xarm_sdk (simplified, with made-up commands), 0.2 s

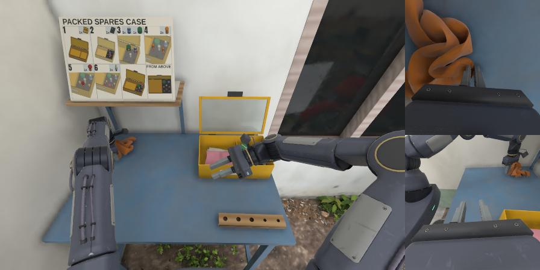R 431 -41 194, -14 90 -41, 99 15 0, 31. L 650 452 13, 4 2 -100, -86 -51 -5, 8. Base. Head 0 41. Camera 58 0 697, 75 0 -66, 0 -100 0
right.set_servo_cartesian([430.5, -41.3, 193.7, -179.6, -65.7, 98.5])
right.set_gripper_position(238)
left.set_servo_cartesian([650.0, 452.2, 13.4, -177.3, 0.0, -59.3])
left.set_gripper_position(60)
base.move(0.0, 0.0, 0.0)
head.move(0.1, 41.4)

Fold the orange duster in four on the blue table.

right.set_servo_cartesian([430.7, -41.0, 193.7, -179.6, -65.7, 98.4])
left.set_servo_cartesian([652.7, 453.4, 12.3, -177.2, 0.0, -59.3])
left.set_gripper_position(43)
base.move(0.0, -0.2, 0.0)
